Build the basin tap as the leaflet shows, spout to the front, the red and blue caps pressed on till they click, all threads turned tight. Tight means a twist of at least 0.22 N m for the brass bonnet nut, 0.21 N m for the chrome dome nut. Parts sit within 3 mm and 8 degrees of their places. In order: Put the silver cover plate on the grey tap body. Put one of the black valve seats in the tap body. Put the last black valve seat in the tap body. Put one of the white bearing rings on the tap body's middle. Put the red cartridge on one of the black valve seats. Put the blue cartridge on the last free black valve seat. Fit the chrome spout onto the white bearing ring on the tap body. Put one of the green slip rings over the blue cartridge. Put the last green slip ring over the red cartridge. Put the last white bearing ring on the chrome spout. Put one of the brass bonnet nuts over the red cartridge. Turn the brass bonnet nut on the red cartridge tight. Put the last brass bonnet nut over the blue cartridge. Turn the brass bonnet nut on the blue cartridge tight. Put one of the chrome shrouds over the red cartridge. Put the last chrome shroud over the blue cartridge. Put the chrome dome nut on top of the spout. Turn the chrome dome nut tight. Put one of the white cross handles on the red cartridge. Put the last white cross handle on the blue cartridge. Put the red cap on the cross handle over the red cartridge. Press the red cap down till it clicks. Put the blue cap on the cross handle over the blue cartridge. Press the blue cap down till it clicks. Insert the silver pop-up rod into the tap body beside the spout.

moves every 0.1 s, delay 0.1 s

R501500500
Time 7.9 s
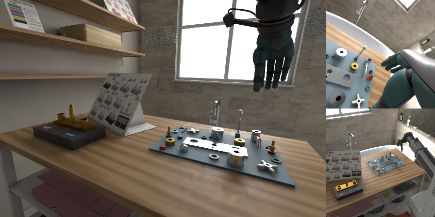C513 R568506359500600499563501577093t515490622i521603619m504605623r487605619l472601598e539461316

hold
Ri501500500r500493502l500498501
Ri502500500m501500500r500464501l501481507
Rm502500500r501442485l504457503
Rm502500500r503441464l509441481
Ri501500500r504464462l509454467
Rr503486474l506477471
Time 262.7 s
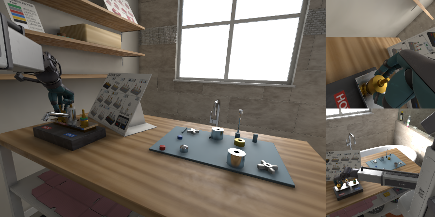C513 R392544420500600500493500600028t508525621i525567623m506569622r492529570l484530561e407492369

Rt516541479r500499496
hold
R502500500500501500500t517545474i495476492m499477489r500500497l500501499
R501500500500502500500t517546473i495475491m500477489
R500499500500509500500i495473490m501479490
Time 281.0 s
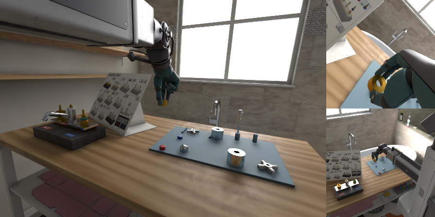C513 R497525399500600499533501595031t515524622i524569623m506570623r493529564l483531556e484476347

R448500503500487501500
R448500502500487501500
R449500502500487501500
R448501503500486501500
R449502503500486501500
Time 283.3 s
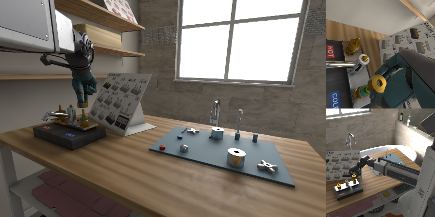C513 R425530403500600500472500596031t515524622i524569623m506570623r493529564l483531556e440480353

R502506499
R502509499
R502511499
R501511500
R501511500
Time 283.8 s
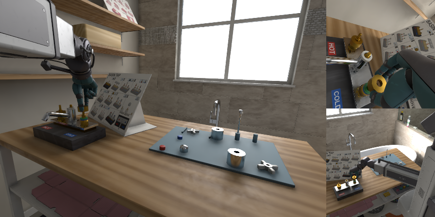C513 R426535403500600500472500596031t515524622i524569623m506570623r493529564l483531556e440484352

R501511500
R502512500
R501511501
R501510501
R501506500
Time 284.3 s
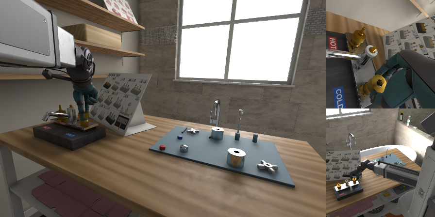C513 R425542403500600500472500596031t515524622i524569623m506570623r493529564l483531556e440489352

hold
hold
R502500500500480500500
R502500500500460500500
R502500501500453500500
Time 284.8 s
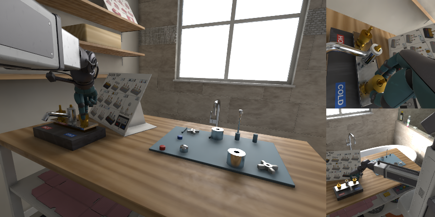C513 R426542403500600499446501584031t515524622i524569623m506570623r493529564l483531556e446490356

R501499501499452500500
R501499501499452501500
R501499501499452501500
R502500501499452501500
R501500500499452500500i498492498
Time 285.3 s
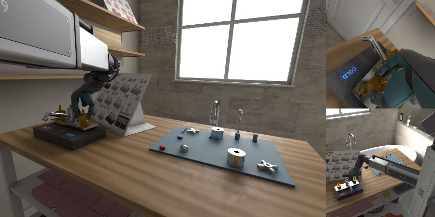C513 R426542403501600500401501510031t515524622i524569623m506570623r493529564l483531556e453490379

R501499500499452500500
R501499500499452500500
R501499501499452500500
R501500501499456500500
R501501500499472500500
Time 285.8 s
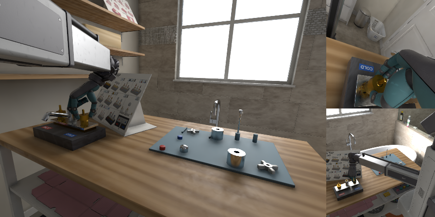C513 R426542403501600500428500430031t515524622i523569623m506570623r493529564l483531556e444490400

R501503500499493500500
R501502500499519500500
R501501500500540500500
R501501500500549500500
R501500500500550500500
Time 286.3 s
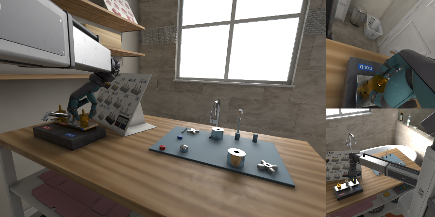C513 R426543403501600499407501463031t515524622i523569623m506570623r493529564l483531556e450491392

R501500500500551501500
R501500500501551501500
R501500500501550500500
R501500500501550500500
R501500500501551500500
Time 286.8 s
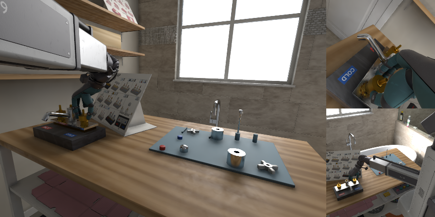C513 R425543403500600498416501554031t515524622i523569623m506570623r493529564l483531556e451490367

R502500499501551500500
R501500499501550500500
R501499499501550500500
R501499500501550500500
R501500500501550499500
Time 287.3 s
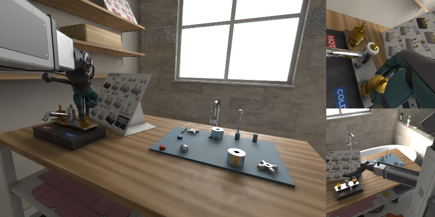C513 R425543403499600498485502599031t514525622i523570623m506571623r493529564l483531556e439490352

R501500500501551499500
R501500500501551499500
R501500500500550499500
R501500500500550500500
R501500500500551500500
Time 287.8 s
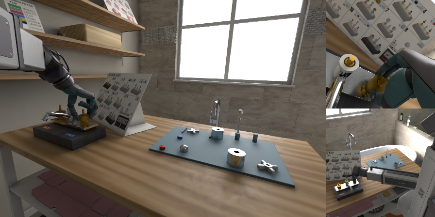C513 R426543403499600500577501563031t515524622i523570623m506570623r493529564l483531556e415491358

R501500500500551499500
R501500500499551499500
R501500500499551500500
R501500500499550500500
R501500500499546500500
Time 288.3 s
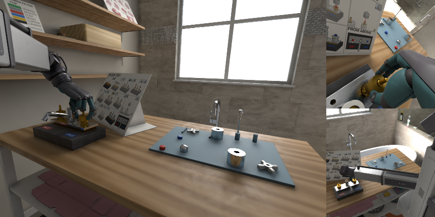C513 R426543403500600501596500473031t515524622i524570623m506570623r493529564l483531556e406491382

R501500500499529500500
hold
hold
hold
Rt500508498i499496499m500495498r500500499
R501501499500499500500t499500500i500499500m500501500r500500501l501500500
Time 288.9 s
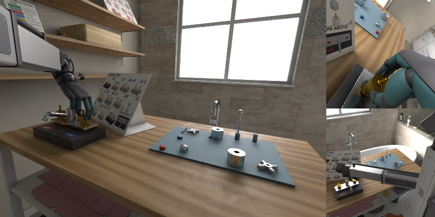C513 R426543403501600500587499450031t515524622i524570623m506570623r493529564l483531556e407491389

R502501499500498500500t500499500i500501500r499500500l499500500
R501500499500494500500m500501500r500500499l499500500
R501500500500476500500t500500499i500501500m500501500r500500499l501500500
R501500501500456500500i500501500m500502500l501500500
R501499500500447500500t500496500i500505500m500505500r500500501l501500501
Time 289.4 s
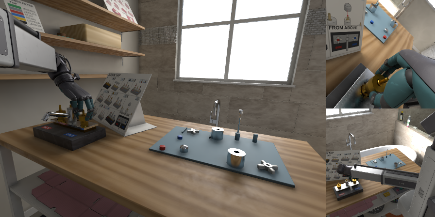C513 R426544403501600500596499473035t515522622i524572623m506572623r493529564l483531556e406491385

R501499500500445500500i500506500r499501507l500500506
R501499500500445500500i500504500r499500506l500499507
R501499500501445500500t500499500i500501500r499500503l499501509
R501499500501445500500i500499500r500501503l500501505
R501499500501445501500r500501503
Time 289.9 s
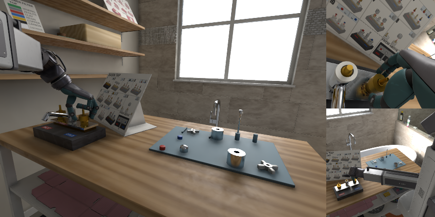C513 R425544403501600498566501575044t515518622i524577623m506577623r492530572l482531565e417491356

R501499500501445501500r500501503l500501502
R502498500501445501500r499501503l500501502
R502498500501447501500r499501503l500501502
R503499501501448501500r500501503l500501502
R503499501501447501500l500501502
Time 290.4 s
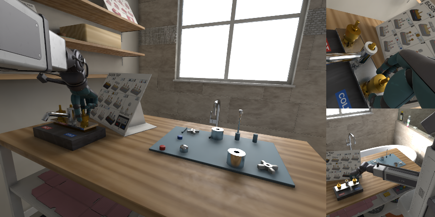C513 R425544402501600498471502596043t515518622i524576623m506577623r491531577l482532568e439491353

R502499501501446501500r500500501l500500503
R501499501500445501500
R502499501500446501500t500501500i500499500m500498500
R502499501499445501500t500505500i500496500m500494500
R502499501499445501500i500496500
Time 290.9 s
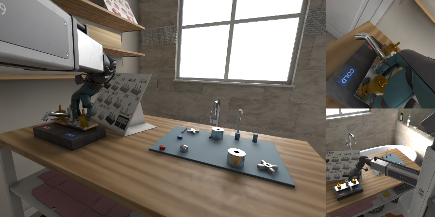C513 R425544402501600500407501536042t515519622i524576623m506576623r491531578l482532570e451491368

R501499501499445501500t500504500i500496500m500494500
R501499501499445501500t499500500i500496500m500494499
R501499501499445500500t499499500i500496500m500497500
R502500501499448500500i500496500m500500499
R502499501498467500500i500496500
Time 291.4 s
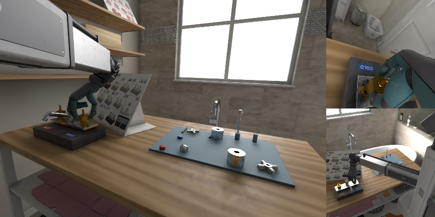C513 R425544402500600500426500432034t515520622i524569623m506569623r491531578l481532570e445491398

R502499501499490500500t500505499i500499500m500497499
R501500500500517500500t501515497i499494499m500491498r500499497l501500498
R501500500500538500500t502521495i498491498m500488497r500499496l502499496
R501499500500548500500t503521494i498490497r500499496
R501500500500550500500t503523493i498489497m499488496r500499496l502500496
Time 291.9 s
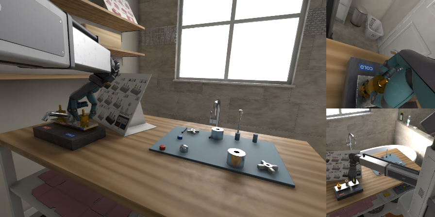C513 R425544403501600499407500463030t514523622i524568623m506568623r491531575l483531567e450491391

R501500500500551501500t504525492i498487497m499486495r500499496l502500496
R502499500501551501500t504526491r500499496l501500496
R502499500501550500500r500499496l501499496
R502499500501550500500m500485494r500499496l500499496
R502499499501551500500r500499496
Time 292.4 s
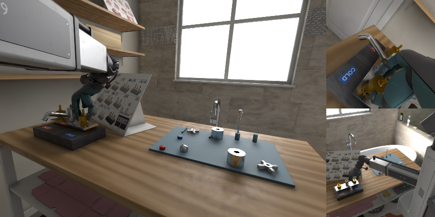C513 R425544403500600498415501553030t514524622i523568623m505568623r492529570l484530560e451491367

R502499499501550500500i498486496r500499496l500500498
R501499499501550500500r500500496
R501499499501550500500
R501499499501550500500t503524492r500500497l501501499
R501499499501550499500
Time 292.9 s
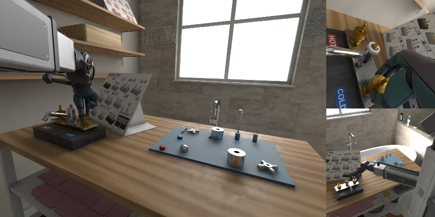C513 R425544403499600499484501599030t515525621i524569623m505569623r492528566l483530557e440491352

R501499499500550499500
R501499499500550499500
R501499499500550499500
R501499500500551499500
R501499500500550500500
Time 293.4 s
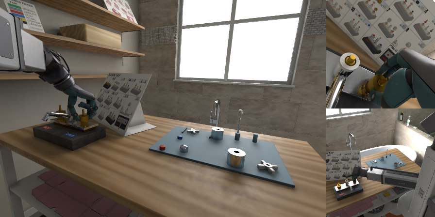C513 R426544403500600500570500571030t516525622i524569623m505569623r492528565l484531556e419491355

R501499499500550500500
R501499499500550499500t501523492i498484497r500501498l500500501
R501499500499551499500
R501499500499551500500
R501499500499547500500
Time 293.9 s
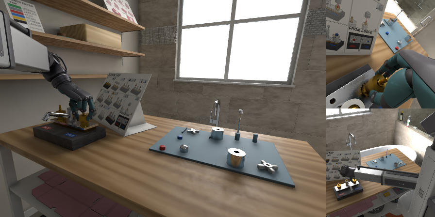C513 R426544403501600501597499475029t516524622i524569623m506568623r492529564l483531556e406491382

R501499500499530500500t499524492i498485496
R501499500499511500500
hold
hold
R501499501t500514496i499492498m500491497
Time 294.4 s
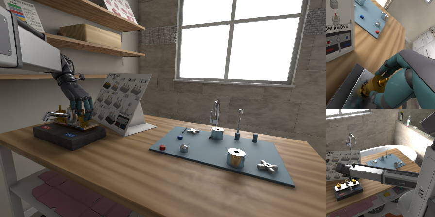C513 R426544403501600499586499450029t515524622i524568623m506568623r492529564l483531556e407492390

R501499502500498501500t500501500i500499500m500499500r500500499l501500500
Rt500499500i500501500m500501500r500499500l500500499
R501500502501494500500r499500500l500500501
R501500502501475500500t500499500i499500500r500501500l500500501
R501500501500456500500t500499500i500501500m500500499
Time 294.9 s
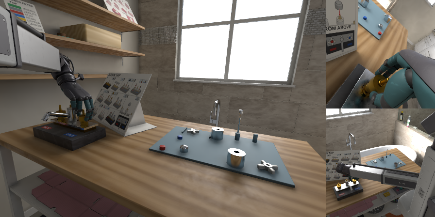C513 R426544404501600500591499458034t515522622i524570623m505572624r492529565l483531556e407491389

R500499500500447500500t500496500i500504500m500502499r500500499
R500499500500445500500t500495500i500506500m500506499r500500505l500500506
R501499500501445500500t500497500m501506500r499501507l500500505
R501499500501445500500m501503500r499501505l500501509
R502499499501445500500m501500500r499501503l500500504
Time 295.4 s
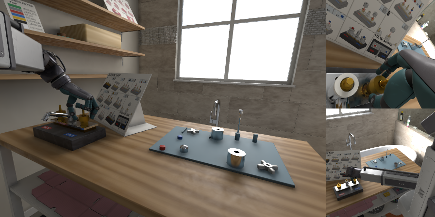C513 R425544404500600499580501560044t514518622i524576623m506578623r492530571l483531563e414491360

R501499499501445500500r500501503l500500505
R501499500501445501500r500501503l500500505
R502499500501446501500r500501503
R503499500501447501500r500500502
R503499500501448501500r500500502l500501502
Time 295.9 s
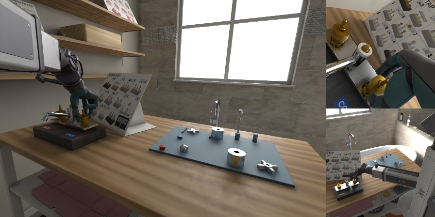C513 R425544403501600498491502600044t514518622i524576623m507577623r492531577l482531569e435491352

R502499501501447501500
R502499501501445501500
R502499501500445501500l500501501
R501499501500446501500t500501500i500498500m500499500
R501499501499445501500t500505500i500495500m500496500
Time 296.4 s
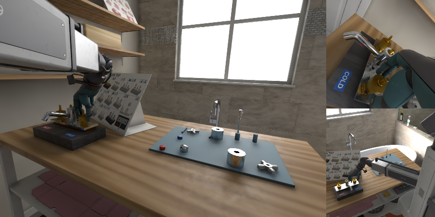C513 R425544403501600500411501546044t515518622i524576623m507577623r492531578l482532570e452491369

R502499501499445501500i500495500m500496500
R502499501499445501500t500505500i500495500m500496500
R502500500499445500500t500504500i500495500m500496500
R501500501499445500500t500499500i500499500m500496500
R501500501499448500500m500496501
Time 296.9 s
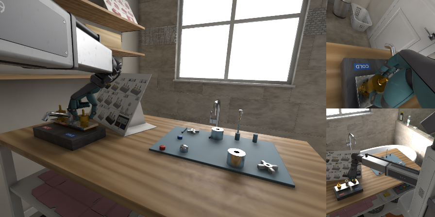C513 R425544403501600500415501448034t515522622i524571623m507571623r492531578l482532570e448491396

R502499501498466500500t501505499i499494499m500499500
R502499500498490500500t502517496i498489499m500494498r500499497l501500498
R502500500500517500500t503525492i498484497m499489495r500499496l502499496
R502500500500538500500t503527490i498483496m499487495r500499496
R502500500500548500500i498483496r500499496l502499496
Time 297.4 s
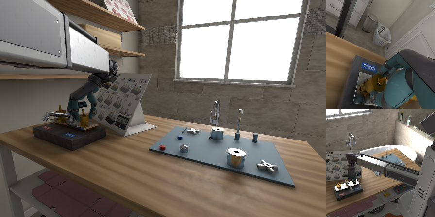C513 R425544403501600499421500439030t514525622i524570623m506569623r492531575l483531567e445491400

R502499500500551500500r500499496l501499496
R501499500501550500500t505526491r500499496l501499496
R501499500501550501500r500499496l501500496
R501499500501550501500t506526490r500499496l501500497
R500499500501550500500m500490496r500499496l501500497
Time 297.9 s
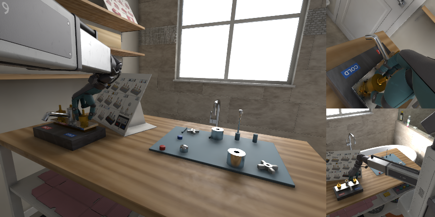C513 R426544404500600498404501527029t513525622i525569623m506568622r492529570l484530561e454491378

R500499500501550500500r500499496l500500498
R500499500502550500500
R500499500502550500500t506527490m500491497r500500497l500501499
R500499500501550500500
R499499500501550500500
